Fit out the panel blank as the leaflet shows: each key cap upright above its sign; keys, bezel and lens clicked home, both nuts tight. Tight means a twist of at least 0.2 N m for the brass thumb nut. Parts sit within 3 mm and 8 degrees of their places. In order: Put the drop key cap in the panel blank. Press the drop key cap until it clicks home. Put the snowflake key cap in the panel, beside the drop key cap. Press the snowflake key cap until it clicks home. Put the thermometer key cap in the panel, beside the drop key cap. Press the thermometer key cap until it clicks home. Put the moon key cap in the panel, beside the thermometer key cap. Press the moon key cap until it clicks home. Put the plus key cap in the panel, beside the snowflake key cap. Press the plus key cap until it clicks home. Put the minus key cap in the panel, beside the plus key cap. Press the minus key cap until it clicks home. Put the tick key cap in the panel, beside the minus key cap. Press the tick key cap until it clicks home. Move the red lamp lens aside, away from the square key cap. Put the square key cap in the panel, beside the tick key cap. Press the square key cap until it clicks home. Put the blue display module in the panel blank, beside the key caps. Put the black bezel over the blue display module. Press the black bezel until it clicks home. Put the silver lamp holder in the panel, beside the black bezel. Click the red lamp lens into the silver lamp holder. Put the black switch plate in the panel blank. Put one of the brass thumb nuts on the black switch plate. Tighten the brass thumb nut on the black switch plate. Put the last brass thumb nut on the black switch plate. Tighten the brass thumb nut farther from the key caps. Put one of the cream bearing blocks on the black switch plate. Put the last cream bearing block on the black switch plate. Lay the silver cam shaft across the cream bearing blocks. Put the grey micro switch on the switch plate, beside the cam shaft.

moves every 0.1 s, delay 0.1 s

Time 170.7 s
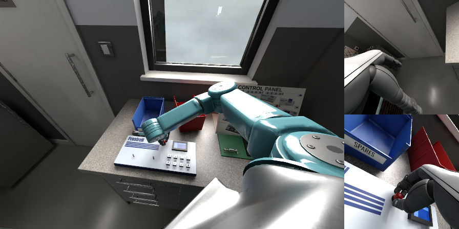C541 R489627342498600497541504591011t514533624i524559625m506560624e546557338 L377552260500600500558500419096t515512623i521394624m504394625e373547184 E463541

R500498500t500498500i500503500m500503500
R500492500t501491500i500510500m500510501
R503486500500499500500t501485500i499516500m500518501
R515482499499495500500t501482500i500518500m500520501
R529482499498490501500t500481500i500518500m500519500
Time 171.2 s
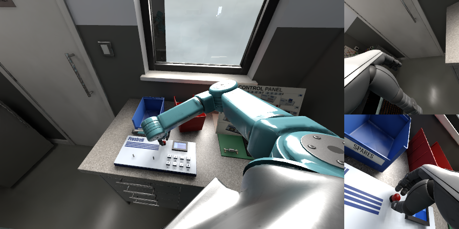C541 R490623341498600496539504592035t515523624i524572626m507574625e550554339 L377552260500600500558500419096t515512623i521394624m504394625e373547184 E463541

R546487497495485502500t500481500i500517500m500517500e563480494
R558492495492480502500m500511500
R563497493490476501500m500505500
R564499493490474500500
R563500494490472499500
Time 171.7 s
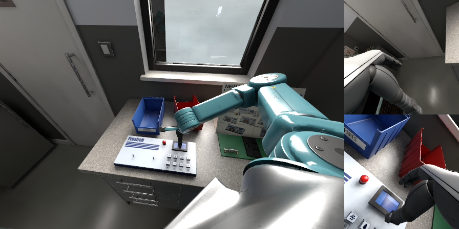C541 R517618338499599483505517598076t515501624i524592626m507593625e591545325 L377552260500600500558500419096t515512623i521394624m504394625e373547184 E463541

R563500495492471499500
R563501496495470499500
R563500498498469499500
R560500501501470500500e529487438
R557500502502472501500e518482450
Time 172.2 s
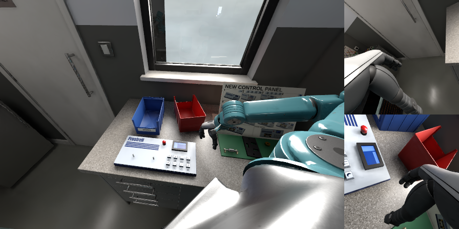C541 R551618335512597477455526585077t515501624i524592626m507593625e617539289 L377552260500600500558500419096t515512623i521394624m504394625e373547184 E463541

R553500503503475503500e511479460
R550500505505477504500e506484469
R548500506505479504500e505498472
R550500507505480505500e505520472
R551501507505479507500e504531476
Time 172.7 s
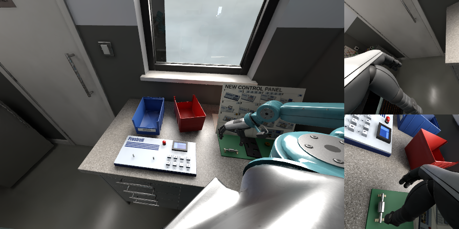C541 R578618337513599490422517560077t515501624i524592626m507593625e621536271 L377552260500600500558500419096t515512623i521394624m504394625e373547184 E463541

R553502506504479508500e501533488
R556505507504479508500e499528501
R551510506503482507500
R538517504502486504500
R524517502501491501500
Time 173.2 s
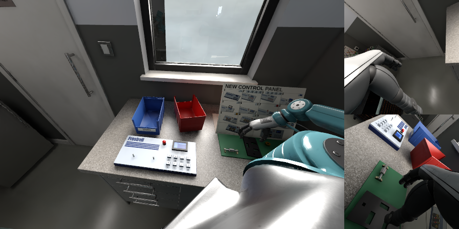C541 R605621340500600500405500531077t515501624i524592626m507593625e620550271 L377552260500600500558500419096t515512623i521394624m504394625e373547184 E463541

R510509501
hold
R500500500
hold
R500501500
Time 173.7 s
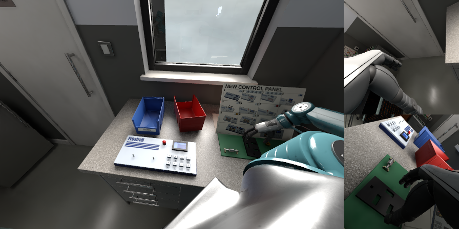C541 R609624340500600500403500526077t515501624i524592626m507593625e620551273 L377552260500600500558500419096t515512623i521394624m504394625e373547184 E463541

R500505497
R499510494500500501500
R499514495
R499517497
R500516498
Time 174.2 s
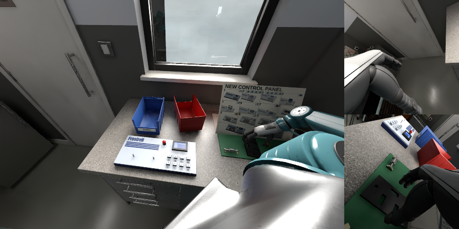C541 R609630338499600500403499526077t515501624i524592626m507593625e620554273 L377552260500600500558500419096t515512623i521394624m504394625e373547184 E463541

R500514499
R500511500
R500508500
R500504500
hold
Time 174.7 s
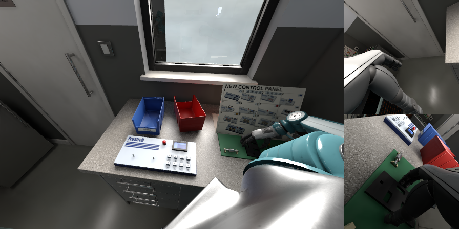C541 R609635338499600501403499526077t515500624i524592626m507593625e619556274 L377552260500600500558500419096t515512623i521394624m504394625e373547184 E463541

hold
Rt500506500i500496500m500495501
hold
Ri500496500
Rt500506500i500496500m500495500
Rt500506500i500496500
Rt500507500i500501500
Rm499500500
hold
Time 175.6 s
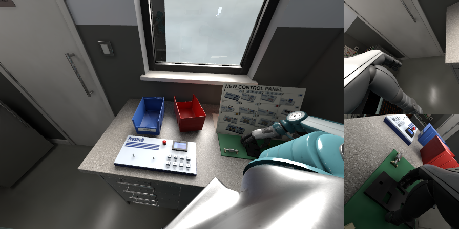C541 R609635338499600501403499526070t515504624i524588626m507591625e619556274 L377552260500600500558500419096t515512623i521394624m504394625e373547184 E463541

Rt500507501i500501500
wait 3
Rt501505500
hold
hold
Rt501503500i500499500m500498500
Rt501508500i500496500m500495500
Rt501514500i500494500m500493500
Rt501515500i500493500m500493500
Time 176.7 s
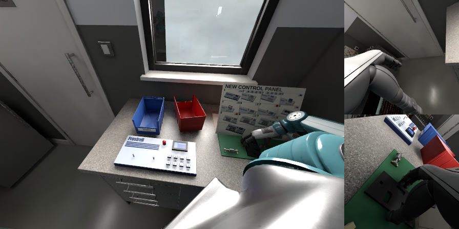C541 R609635338500600500403499526069t515505624i524588625m506590625e619556274 L377552260500600500558500419096t515512623i521394624m504394625e373547184 E463541

Rt501516500m500494500
Ri499493500m500495500
Rt501515499
hold
Rt501515499
R500497500
R499489500
R496475499500501501500i500492499m500494499
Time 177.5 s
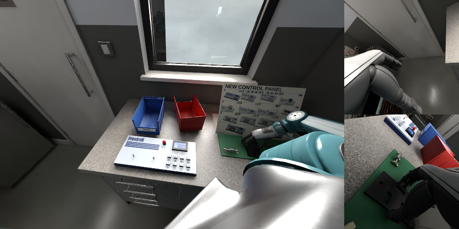C541 R609634338500600500403499526063t515508624i524586626m506587625e619555273 L377552259500600500558500419096t515512623i521394624m504394625e373547184 E463541

R491466498500503500500
R474468496499507498500
R453475494498511496500
R440485493498514494500
R436493492497516492500
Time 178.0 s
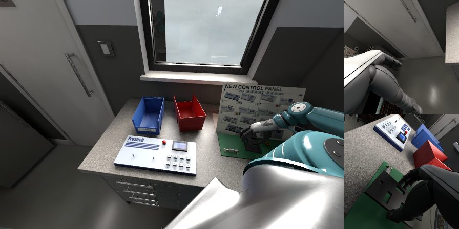C541 R595619336504600498407504537063t515508624i524586625m507586625e621543265 L377552260500600500558500419096t515512623i521394624m504394625e373547184 E463541

R439497493496516493500
R444499494496516495500e496479527
R448500494497515496500e495490529
R449500493497516497500e495506528
R449500493496517497500e493515533
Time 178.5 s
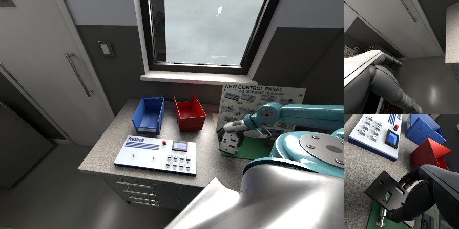C541 R568619333514598490421517559063t515508624i524586625m507586625e620533276 L377552260500600500558500419096t515512623i521394624m504394625e373547184 E463541

R446499494497519497500e487519543
R440499494498521497500
R436499493499523499500
R435499493500524501500
R436499492502524502500
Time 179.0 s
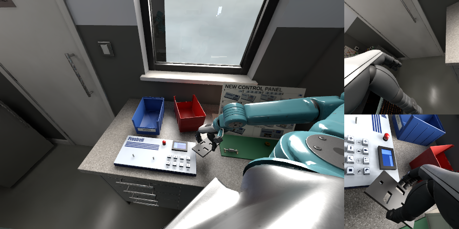C541 R534618329513597479450524583063t515508624i524586625m507586625e606543310 L377552260500600500558500419096t515512623i521394624m504394625e373547184 E463541

R436499491504523502500
R435500490506522502500e414511558
R434500490508521502500
R434499490509519502500e400512530
R434499488509518502500e401514514
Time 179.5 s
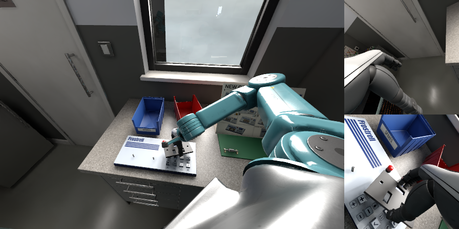C541 R499618326503599486487514598063t515508624i524586625m507586625e561550338 L377552260500600500558500419096t515512623i521394624m504394625e373547184 E463541

R436499489509517501500e408513501
R439501488507514500500e418511491
R449505490505511500500e434502487
R462511493503507501500e453501486
R478511497502504501500
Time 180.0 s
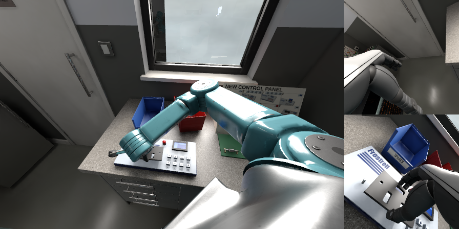C541 R469620322500600499513501599063t515508624i524586625m507586625e522553335 L377552260500600500558500419096t515512623i521394624m504394625e373547184 E463541

hold
R499501500
hold
hold
R500500500
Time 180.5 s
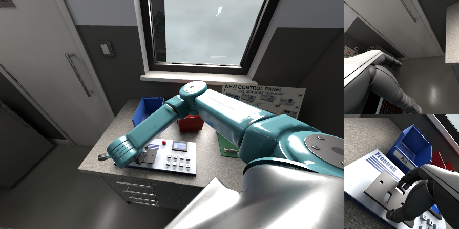C541 R465622321500600500516500599063t515508624i524586625m507586625e520555334 L377553260500600500558500419096t515512623i521394624m504394625e373547184 E463541

R500502501499500498500
R500504501498501496500
R500505500
R500505500
R500505500
R500505500
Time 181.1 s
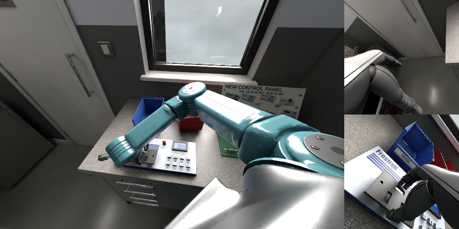C541 R465624322503600498516501599063t515508624i524586625m507586625e519556333 L377553260500600500558500419096t515512623i521394624m504394625e373547184 E463541

R500506500
R500506500
R501506500
R501506500
R500506500
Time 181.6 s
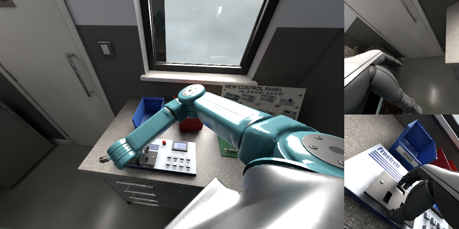C541 R465628322503600498516501599063t515508624i524586625m507586625e519558333 L377553260500600500558500419096t515512623i521394624m504394625e373547184 E463541

R500504500
R500502500
hold
hold
R500500500t501512499i499493500m500495499
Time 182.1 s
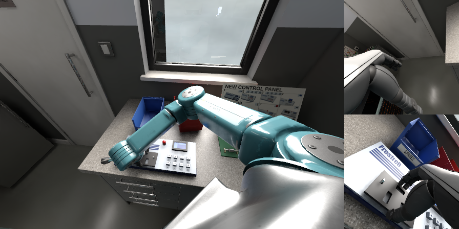C541 R465629322503600498516501599063t515508624i524586625m507586625e519559333 L377553260500600500558500419096t515512623i521394624m504394625e373547184 E463541

R500501500t500505500i500497500m500498500
Rt500499500i500501500m500501500
R500500500t500499500
R500499500t500499500i500502500m500502500
R500498500t500498500i500503500m500503500
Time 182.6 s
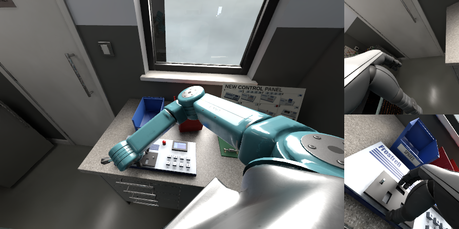C541 R465629322503600498516501599066t515506624i524587625m507588625e519559333 L377553260500600500558500419096t515512623i521394624m504394625e373547184 E463541

R500494500t500496500i500505500m500505500
R500491500t500495500i500505500m500504500
R500487500t500497500i500503500m500502500
R500485500e499489502
R500487500e498487502
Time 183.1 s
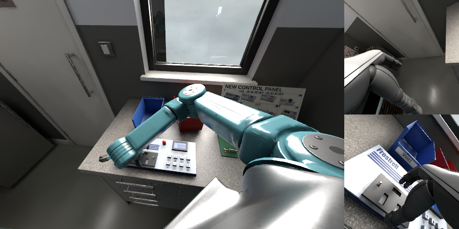C541 R465624322503600498516501599076t515502624i524592625m507592625e519556333 L377553260500600500558500419096t515512623i521394624m504394625e373547184 E463541

R500491500e497489501
Re499493501
R500499500
hold
hold
R505495501500499500500t500506500i500492500m500494500
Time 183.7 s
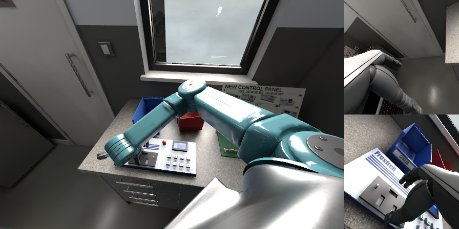C541 R465622322503600498516501599076t515502624i524592625m507592625e518552334 L377553260500600500558500419096t515512623i521394624m504394625e373547184 E463541

R513492502500497500500t500512500i500487500m500489500
R525492504499494500500t500512500i500486500m500488500
R537495506497490500500t500512500i500487500m500488500
R549497508495486501500t500510500i500490500m500488500
R558499509494482501500t500509500i500495500m500495500e578485510
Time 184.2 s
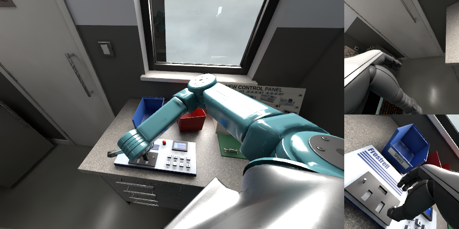C541 R475619323503600497507503600050t515514624i524578625m507580625e530549338 L377553260500600500558500419096t515512623i521394624m504394625e373547184 E463541

R563500510493479500500t500502500i500497500m500495500e591484500
R564500510492477499500t500503500e600487485
R564500510492477499500t500501500i499499500m500498500e604491468
R564500509493478499500t500506499i499497500m500497499e602496451
R565500509494480498500t500501500i499500500m500499500
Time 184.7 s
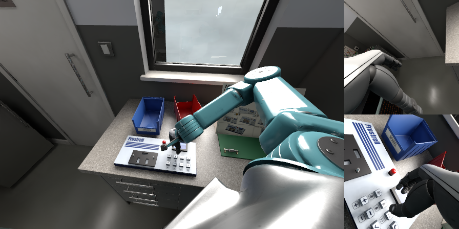C541 R511618327507599485466517592035t515521624i524571625m507571625e589543326 L377553260500600500558500419096t515512623i521394624m504394625e373547184 E463541

R566500510495483498500t500505499i500498500m500497500
R566501510496489498500t500499501i500501501m500501501e560509424
R566501510t500499500i501500500e545508426
R566500509499499499500e531504431
R567500509t500499500e522498437 Le500499500
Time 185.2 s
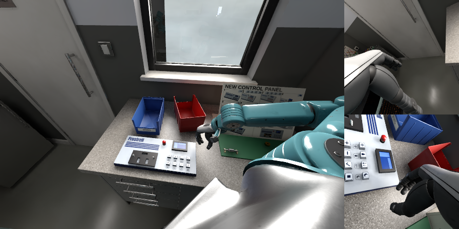C541 R542618331512597480448523582032t515524624i524571626m507570625e615546295 L377552260500600500558500419096t515512623i521394624m504394625e373547184 E463541

R567500509501500500500e514495443
R567500509503500501500e508491451
R567500509505500502500e504492457
R567500509506499503500e501496465
R567500509506499503500e500502469
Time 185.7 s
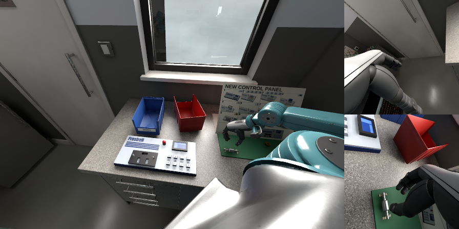C541 R581618335509598484448518583033t515523624i524570625m507571625e621543262 L377552260500600500558500419096t515512623i521394624m504394625e373547184 E463541

R567500508506500503500e498513477
R567500508507500504500e497521482
R566501508507500504500e497523493
R563503508506499503500e497523503
R558507508505499502500
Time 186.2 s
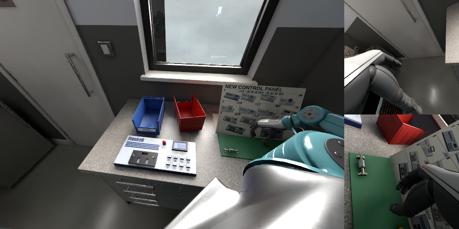C541 R616618339502600496447504585033t515523624i524570625m507571625e620553255 L377552260500600500558500419096t515512623i521394624m504394625e373547184 E463541

R545513506
R530517504501500500500
R515512502
hold
hold
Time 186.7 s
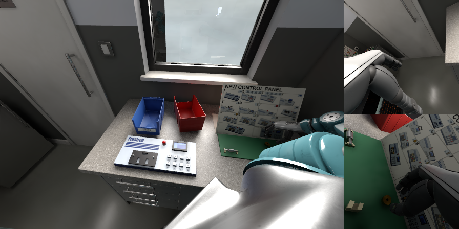C541 R633624341499600500446499584033t515523624i524570625m507571625e619559261 L377553260500600500558500419096t515512623i521394624m504394625e373547183 E463541

hold
hold
R498505499
R495510497
R495514497
